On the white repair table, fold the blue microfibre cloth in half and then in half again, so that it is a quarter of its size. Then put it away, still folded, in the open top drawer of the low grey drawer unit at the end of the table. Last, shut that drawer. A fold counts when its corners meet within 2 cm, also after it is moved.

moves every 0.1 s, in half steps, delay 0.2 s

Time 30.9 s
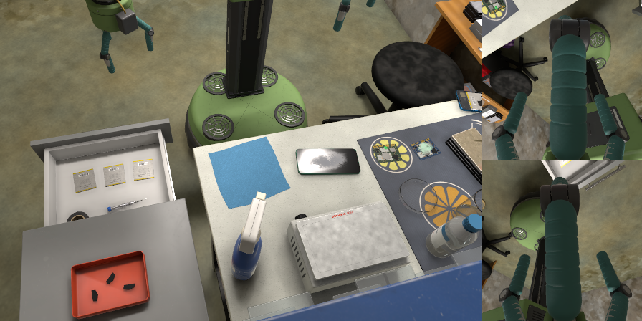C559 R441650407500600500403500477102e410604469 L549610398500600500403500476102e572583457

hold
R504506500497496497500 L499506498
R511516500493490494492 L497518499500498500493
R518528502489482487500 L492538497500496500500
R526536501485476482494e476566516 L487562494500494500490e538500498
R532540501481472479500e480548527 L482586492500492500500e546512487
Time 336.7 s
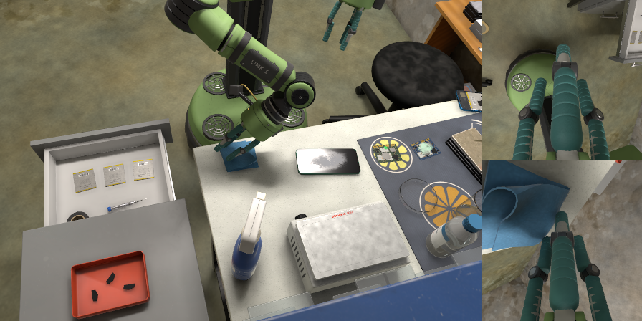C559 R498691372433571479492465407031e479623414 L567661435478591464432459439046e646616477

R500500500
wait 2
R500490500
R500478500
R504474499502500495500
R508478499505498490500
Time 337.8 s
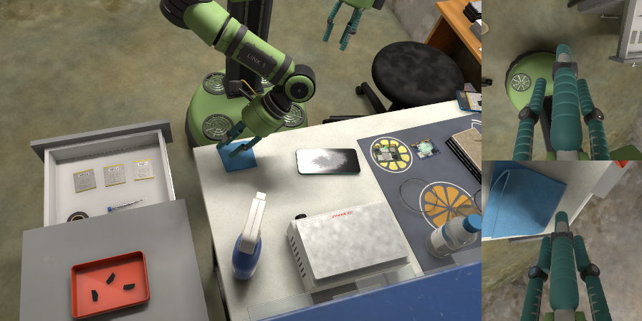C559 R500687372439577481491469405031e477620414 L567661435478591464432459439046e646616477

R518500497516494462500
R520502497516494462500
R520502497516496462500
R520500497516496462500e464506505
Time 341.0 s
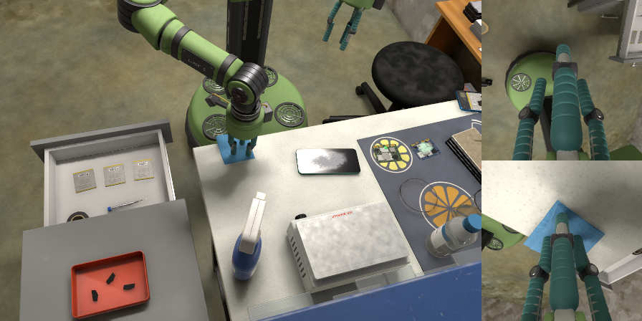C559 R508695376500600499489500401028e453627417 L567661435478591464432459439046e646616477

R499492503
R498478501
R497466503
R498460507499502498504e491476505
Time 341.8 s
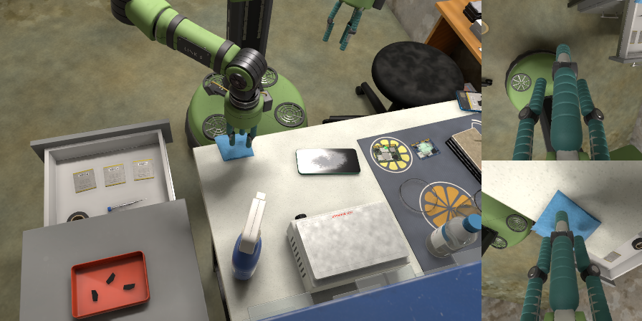C559 R507688378502600499485499401035e450624419 L567661435478591464432459439046e646616477

R499500509492538484500
R500500511492536484504
R500500511492538484500
R498502511491538482503
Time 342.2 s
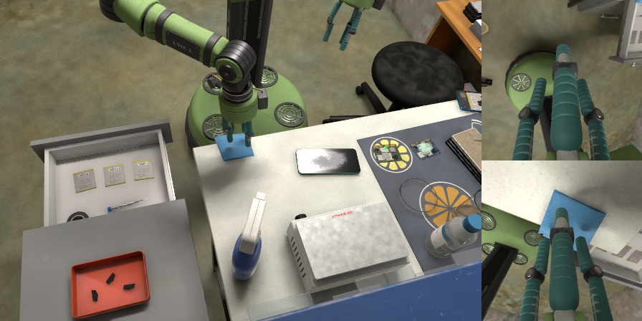C559 R507687380511599492462497407042e443624422 L567661435478591464432459439046e646616477

R498502511493538481500
R498502511493538481504e465504522
R497502510492538484500e471500520
R497502510492538484503
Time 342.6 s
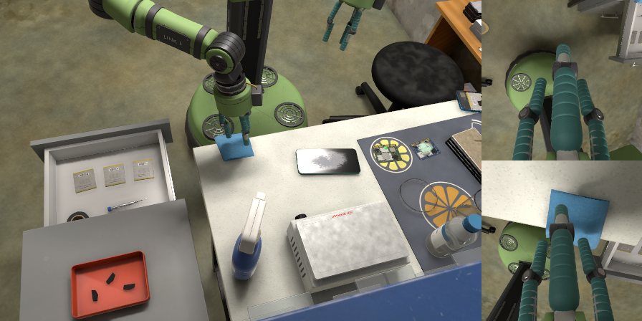C559 R507688382519597483441498419049e436626426 L567661435478591464432459439046e646616477

R498502511492538484500
R498502511493538481503
R496502512491538482500
R495502510491538482504
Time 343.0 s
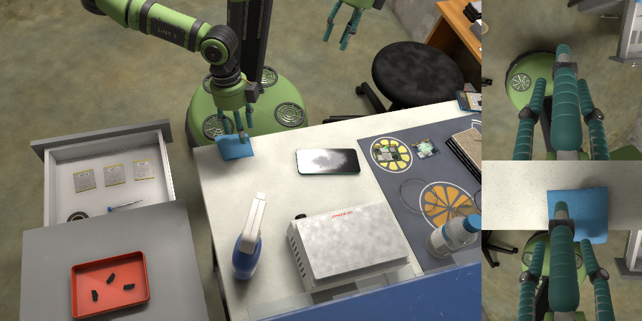C559 R507688384524593473423501436057e431626429 L567661435478591464432459439046e646616477

R497500510492538484500
R497500510494538483503
R498502511494538483500
R496502512491538482504
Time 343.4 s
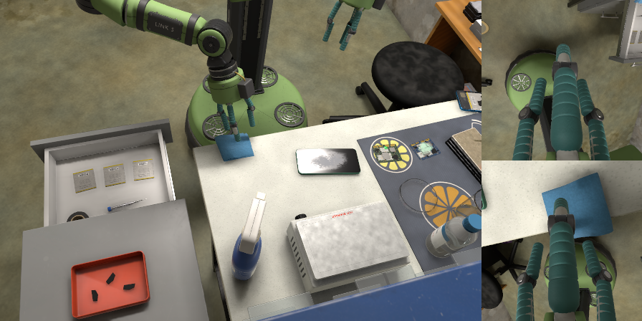C559 R506688386526589462410507456064e427628433 L567661435478591464432459439046e646616477

R495502510491538482500
R495500510491538482503
R495502510492538484500e498510501
R496502512492538484504e501506497
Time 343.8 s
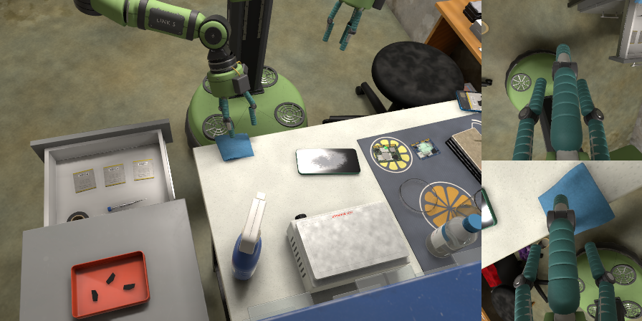C559 R505688388525583451404516478071e425631435 L567661435478591464432459439046e646616477

R496502512492538484500
R497500510491538482500
R495502510494536483500
R497502508494530485500
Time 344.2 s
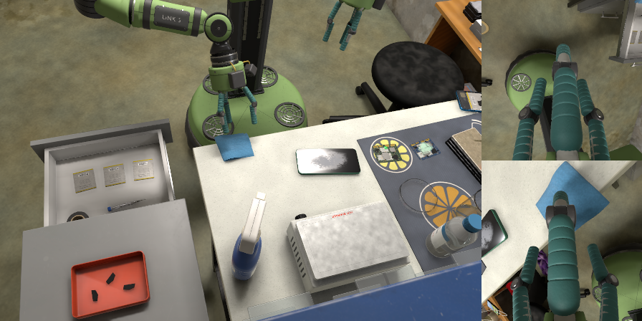C559 R505689390520578441403525500076e425633435 L567661435478591464432459439046e646616477

R498500507496520491500
R501500502497508497503
hold
R500500500500500500500
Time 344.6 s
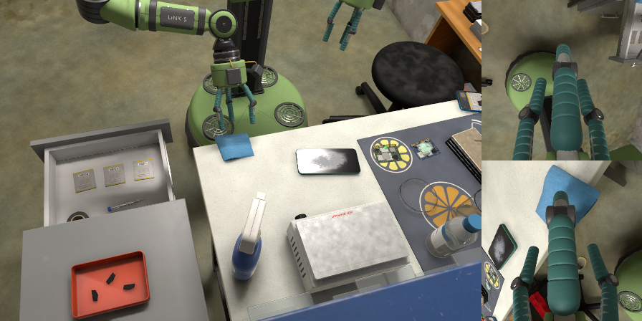C559 R504689391516574435407534516076e426635434 L567661435478591464432459439046e646616477

hold
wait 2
R500512496493500498500
R501526491483500496497
R500544489472500494500
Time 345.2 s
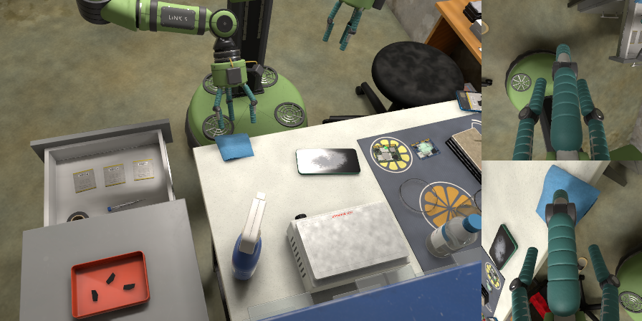C559 R504689391516574435407534516079e426635433 L567661435478591464432459439046e646616477

R503548486465500492500
R508540476469500492500
R512526463481498494500
R512510459490498497500e512506491
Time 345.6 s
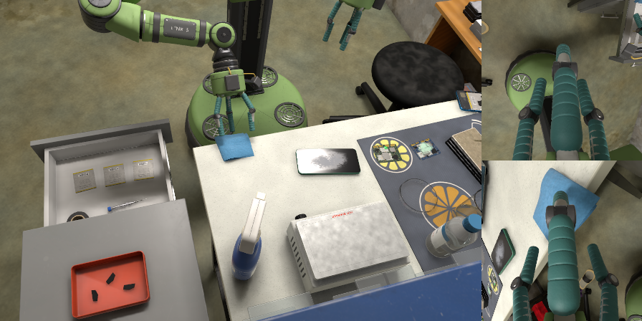C559 R504696389518561423409539510076e426642434 L567661435478591464432459439046e646616477

R508504465e511494489
R505498479
R503500490
hold
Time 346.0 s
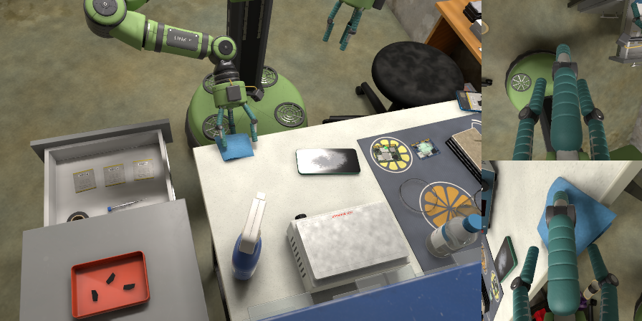C559 R506699382520556419409541507076e428645433 L567661435478591464432459439046e646616477

hold
hold
R499494498
R501488497
R501482497
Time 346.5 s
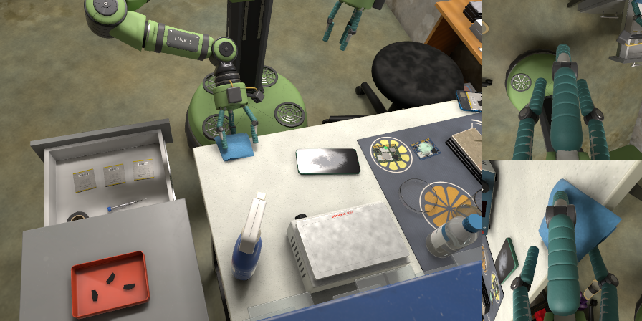C559 R506698382520556420409541507076e429644432 L567661435478591464432459439046e646616477

R500482500
R498482501
R499482503500500500496
R500482504
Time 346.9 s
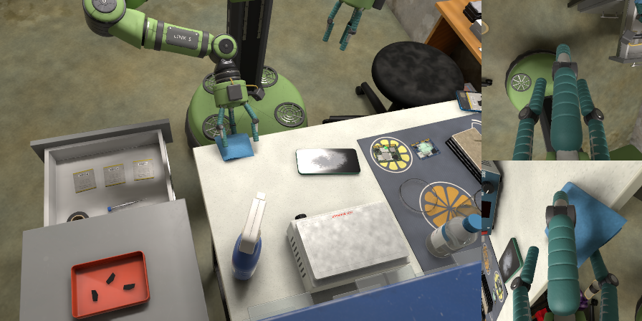C559 R506695381520556420409541507076e429643432 L567661435478591464432459439046e646616477

R500484506500500500486
R499486509
R498486507497500499484
R497492510
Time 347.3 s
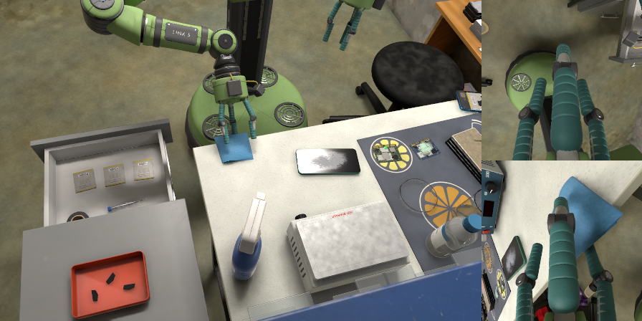C559 R506693383520557420409541507061e428642433 L567661435478591464432459439046e646616477

R498492505
hold
hold
hold
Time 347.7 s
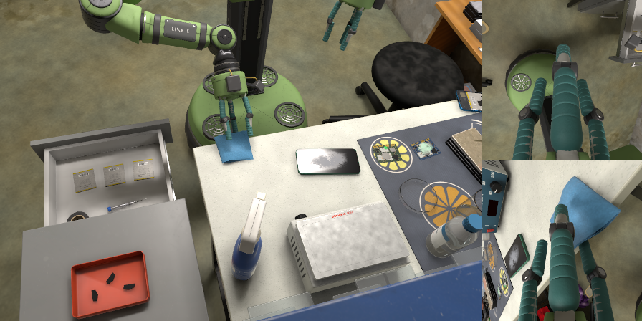C559 R506691384520556419409542506048e427642434 L567661435478591464432459439046e646616477

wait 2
R500504504500500500488
R500506506500500500476
R498510507
R498510505500500500479
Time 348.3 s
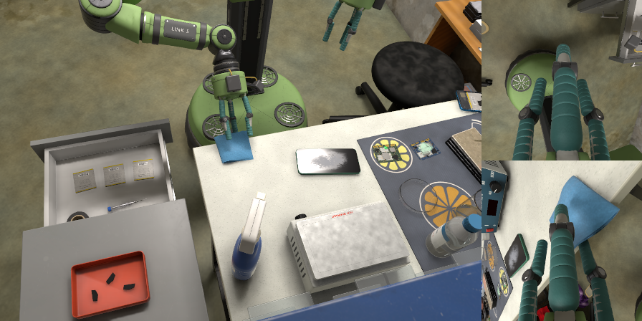C559 R506691384520556419409542506047e427642434 L567661435478591464432459439046e646616477

R498510505
R498508505500500500493
R500510504500500500494
R500510504500500500495
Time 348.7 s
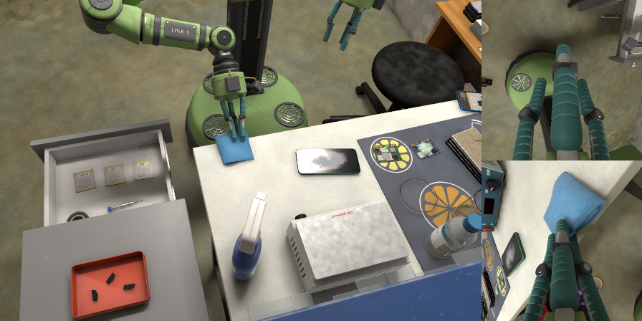C559 R505693385520556419409542506012e427643434 L567661435478591464432459439046e646616477

R500508504
hold
hold
hold
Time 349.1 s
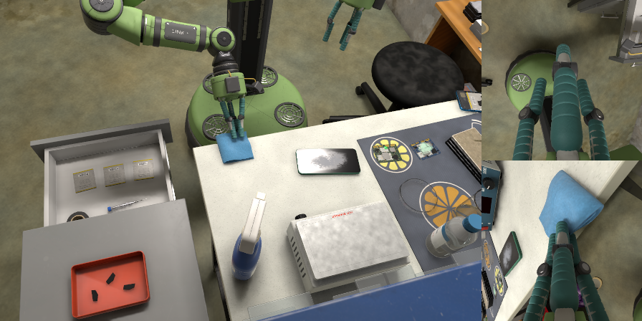C559 R505695386520556419409542506008e427644434 L567661435478591464432459439046e646616477

R500492500
R498482501
R496470500503498501500
R492462501503494501500e482470513
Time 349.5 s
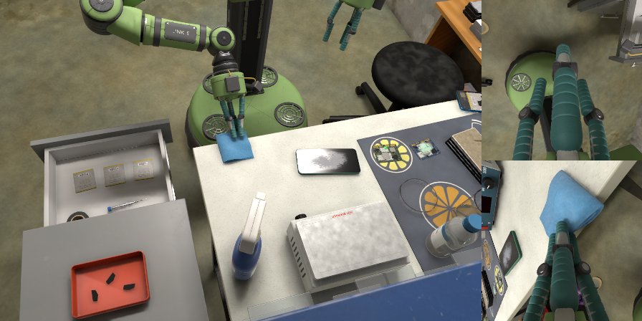C559 R505694387520556419409542506008e427644434 L567661435478591464432459439046e646616477

R489454500503490501500
R485450501504486500500
R487456501504488500500
R490466502503490501500
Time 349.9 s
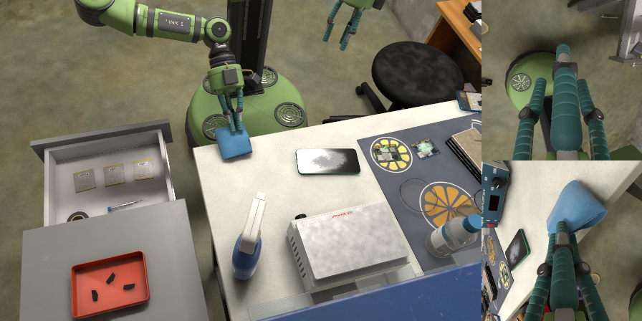C559 R504687387523557421409541503008e424639436 L567661435478591464432459439046e646616477

R496482500
hold
hold
hold
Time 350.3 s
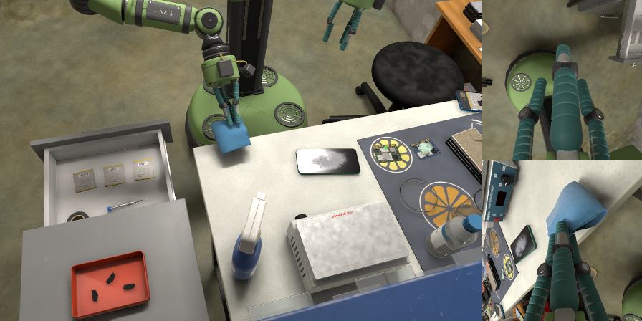C559 R502681387527559424409540499008e419635441 L567661435478591464432459439046e646616477

hold
hold
hold
hold
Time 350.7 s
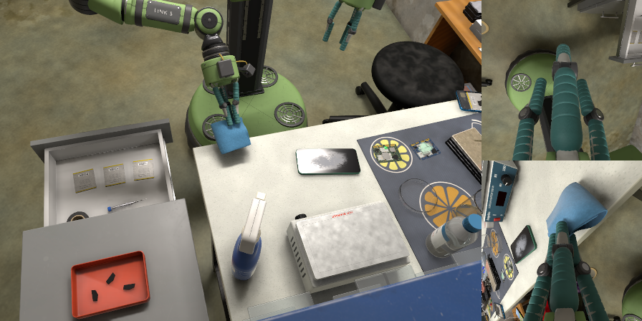C559 R502681387527559423409540499008e419635441 L567661435478591464432459439046e646616477

hold
hold
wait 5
R487500501502494499500
R470498501503486501500
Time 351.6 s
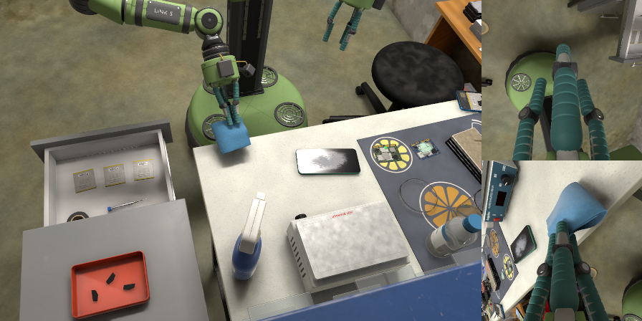C559 R502682387527559423408540499008e419635441 L567661435478591464432459439046e646616477

R442498501503476501500
R423498501503466501500
R417496502503464501500
R422494502503464501500
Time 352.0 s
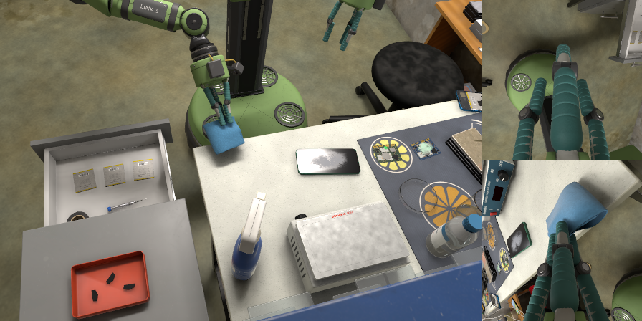C559 R496682387534560428409540490008e413635449 L567661435478591464432459439046e646616477

R428494502503466501500
R433498498501468502500
R434500495500468500500
R435500493501468502500e496504534
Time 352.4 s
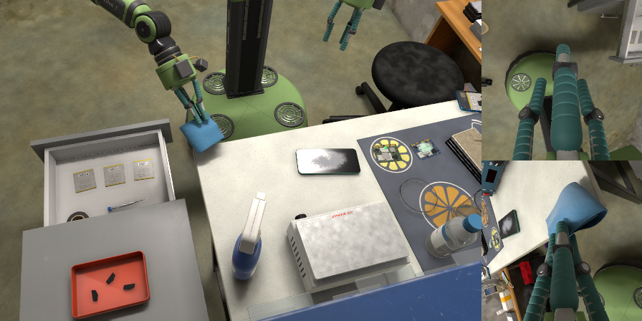C559 R481681387548562438413540472008e405633470 L567661435478591464432459439046e646616477

R434500491500466500500
R436502490500462500500
R433506487500458500500
R430506484500456500500
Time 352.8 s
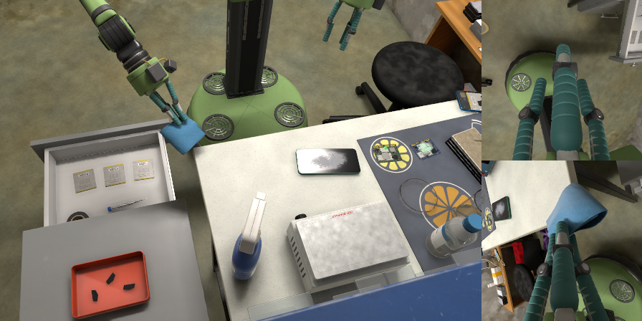C559 R470681386558562447418539458008e403634477 L567661435478591464432459439046e646616477

R426506481500454500500
R426508479499454503500
R424508480499454503500
R426508481499456503500
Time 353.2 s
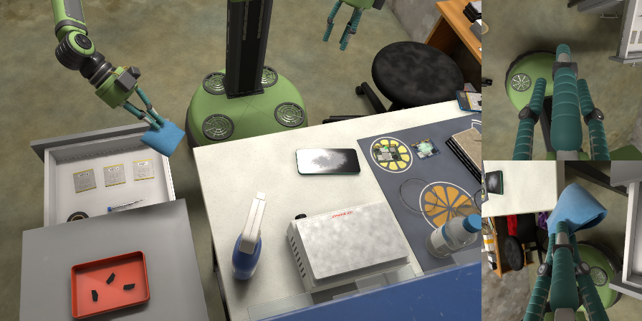C559 R455682383571562467435540435008e404634472 L567661435478591464432459439046e646616477

R438506483500464500500
R455506487500474500500
R474504495
R490504497499494503500
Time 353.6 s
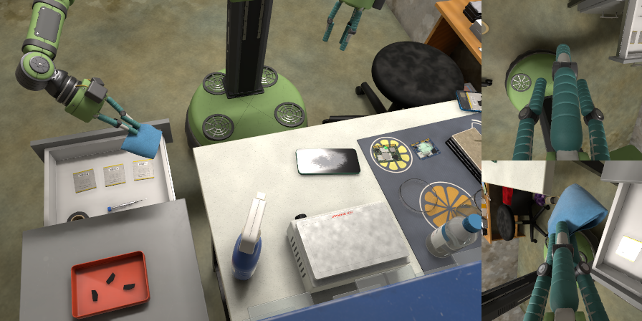C559 R442683380577562486453539421008e409633457 L567661435478591464432459439046e646616477

R498502501
hold
hold
hold
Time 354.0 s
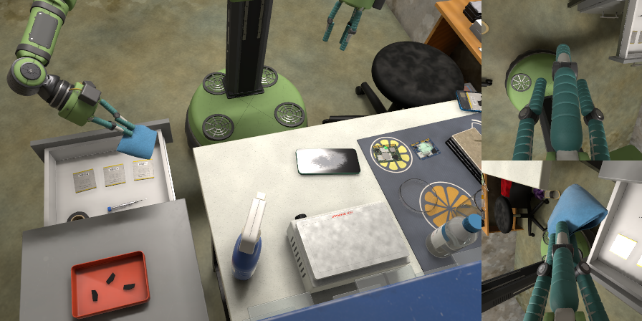C559 R440684380577563489456539419008e411634453 L567661435478591464432459439046e646616477

hold
R500502500 L500502500
R500510500e500506500 L500510500e500510500
R500520500e500518500 L500522500e500522500
R500532500e500532500 L500534500e500534500
R500544500e500544500 L500544500e500544500
R500556500e501550497 L500554500e500552500
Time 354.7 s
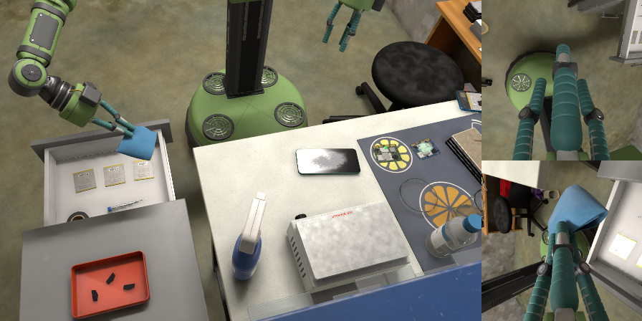C559 R440686380577563489456539419008e411635453 L567662435478591464432459439046e646618477

R500564500e501556497 L500564500e502558499
R499556498e501552497 L500556500e500554500
R500554500e500552500 L500552500e500552500
R500552500e500552500 L500552500e500552500
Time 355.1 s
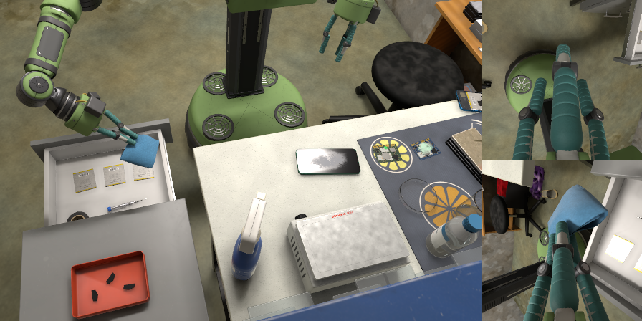C559 R440694380577563489456539419008e411644453 L567670435478591464432459439046e646627477

R500550500e500550500 L500550500e500550500
R500550500e500548500 L500550500e500550500
R500550500e500550500 L500550500e500550500
R500548500e500550500 L500548500e500550500
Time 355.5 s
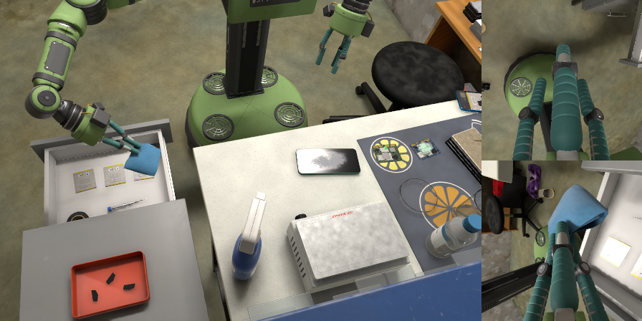C559 R440705380577563489456539419008e411653452 L567682435478591464432459439046e646637477

R500548500e500550500 L500548500e500550500
R500548500e500550500 L500548500e500550500
R500550500e500550500 L500550500e500550500
R500550500e500550500 L500548500e500548500
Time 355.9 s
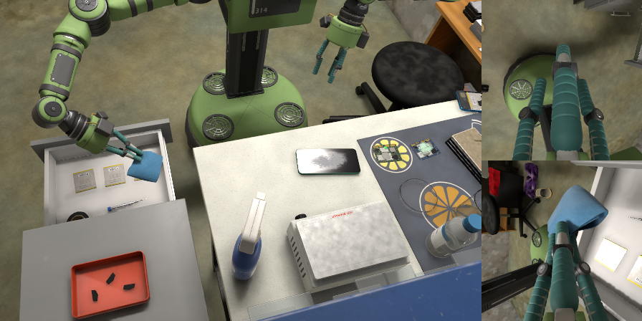C559 R440713380577563489456539419008e411662452 L567690435478591464432459439046e646646477

R500550500e500550500 L500550500e500548500
R500546500e500548500 L500546500e500546500
R500546500e500546500 L500546500e500546500
R498546501e500546500 L500546500e500546500
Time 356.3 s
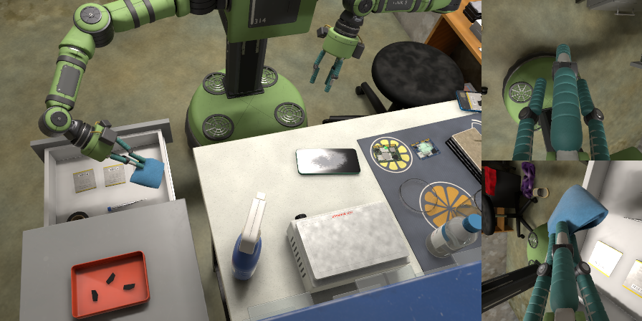C559 R440723379577563489456539419008e411671452 L567700435478591464432459439046e646655477

R500546500e500546500 L500546500e500546500
R500542500e500546500 L500542500e500544500
R500534500e499542503 L500534500e498540501
R500524500e499534503 L500524500e498530501
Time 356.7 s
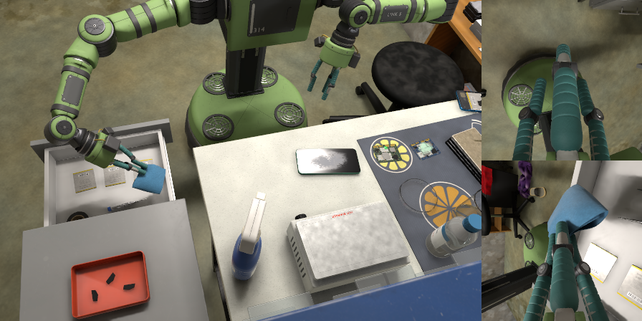C559 R440732379577563489456539419008e411680452 L567709435478591464432459439046e646664477

hold
hold
hold
R500502500
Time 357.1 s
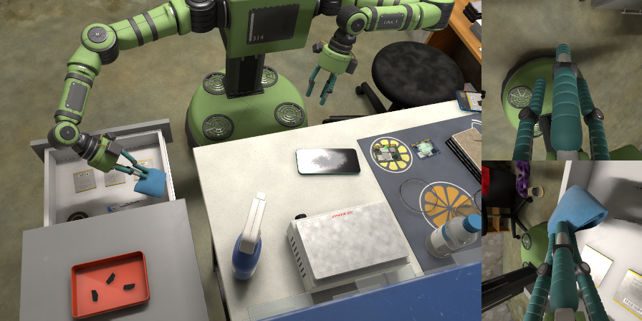C559 R440737379577563489456539419008e411686453 L567713435478591464432459439046e646669477

hold
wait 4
R500510500
R500522500
R500542500
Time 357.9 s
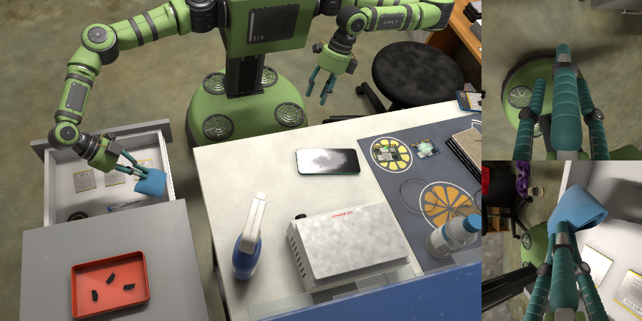C559 R440737379577563489456539419008e411686453 L567713435478591464432459439046e646669477

R500554500
R500560500
R498556501
R492546501499500498500
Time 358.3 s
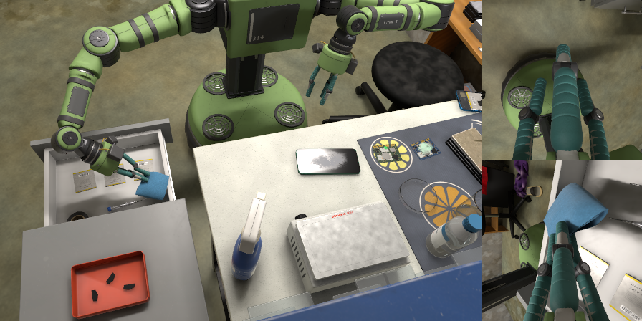C559 R440743379577563489456539419008e412688451 L567713435478591464432459439046e646669477

R485538501
R482532503499500496500e510524488
R480530503e509528490
R482526503500500496500e512528491
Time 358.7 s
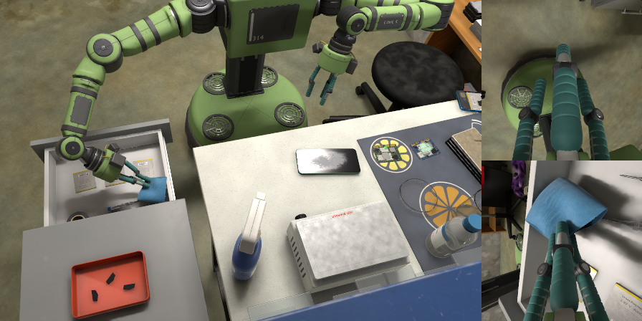C559 R439752380578562489457539419008e414691448 L567713435478591464432459439046e646669477

R484522502e512522491
R492514501
hold
hold
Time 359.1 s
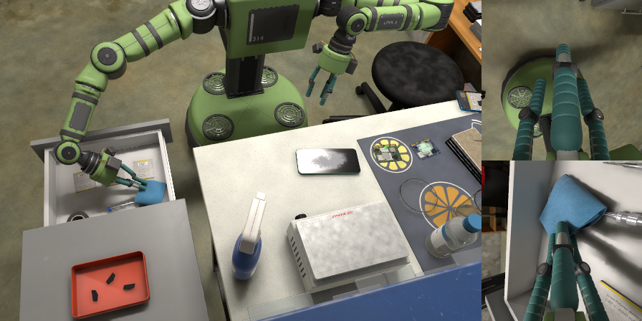C559 R436757380579560488457540419008e416696446 L567714435478591464432459439046e646670477

hold
R498502501
R498502501500500500510
R500496500500500500509
R506490498500500500521
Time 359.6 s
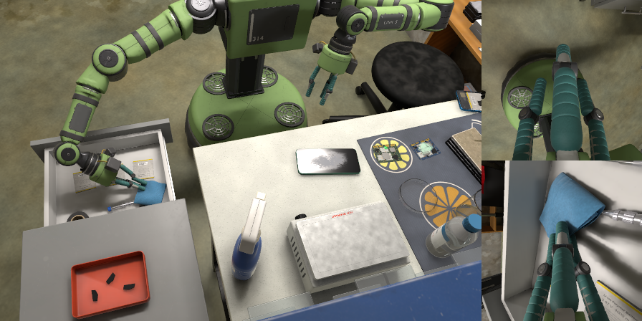C559 R435758380579560489458540419008e416697446 L567713435478591464432459439046e646670477

R508486499
R508484499500500500521e492500514
R504488499499500503500e492498514
R498492501500500504500
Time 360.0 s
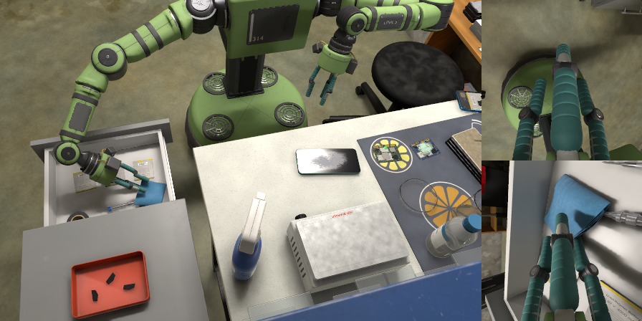C559 R436756380579560489458540419033e416696447 L567713435478591464432459439046e646670477

R490494502500500504500
R482496503502500506500
R471498502502500506500
R469496503500500506500
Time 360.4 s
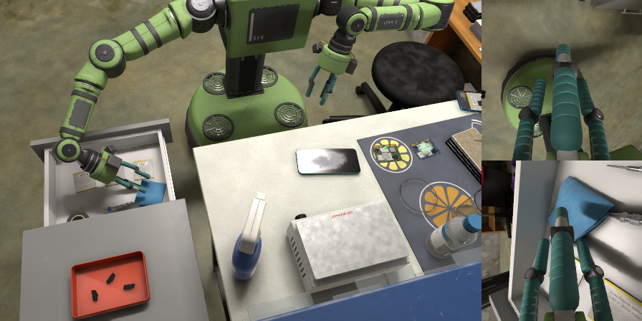C559 R436755380578562488457539419041e415695448 L567714435478591464432459439046e646669477

R469488503501500508500
R474476504501500515503
R486456503504500522500
R496444501504500528500
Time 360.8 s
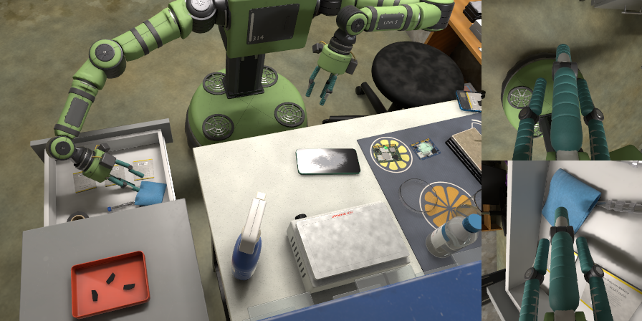C559 R431754381575565489455538419041e415695448 L567714435478591464432459439046e646669477

R502454499502500523500
hold
R500496500
R500500500500500500500
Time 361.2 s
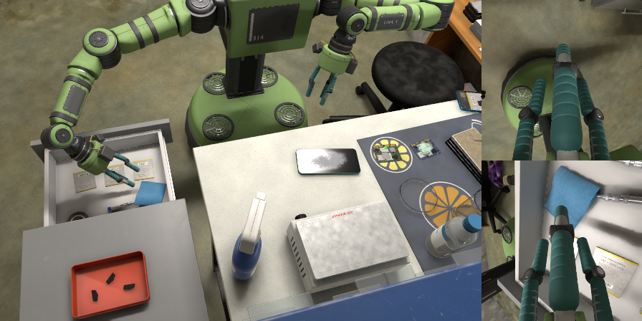C559 R429745381565576490450533420044e411689453 L567713435478591464432459439046e646669477

hold
hold
hold
R492494507498504507495
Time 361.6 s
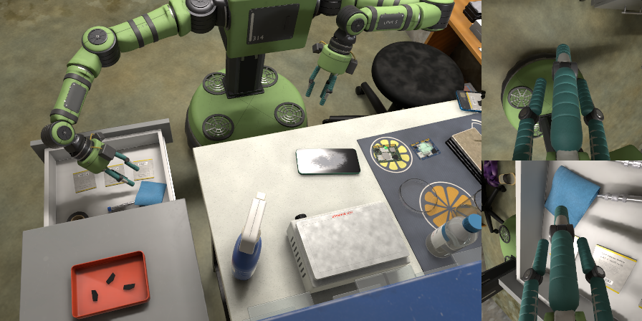C559 R429745381564577491449532420044e411689453 L567714435478591464432459439046e646669477

R482486515497510514486
R470474528493516522500
R462468536492522529491
R459464539489524532500
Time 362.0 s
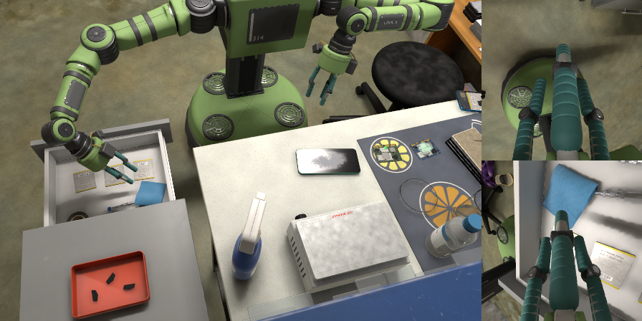C559 R428744382560579488446529421030e409688456 L567714435478591464432459439046e646669477

R458464542489524534491
R456462542489524534500
R456464542491524533495e487492578
R457468544491524533500e491498572
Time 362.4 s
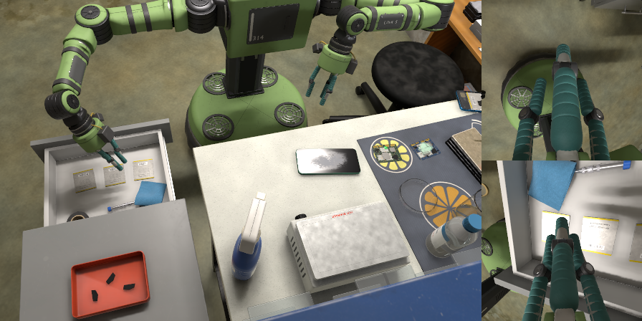C559 R421737389541588476431513429012e404684473 L567714435478591464432459439046e646669477

R460472547491524533495
R460476558497518527500
R461480573505512518500
R460490592512504510500
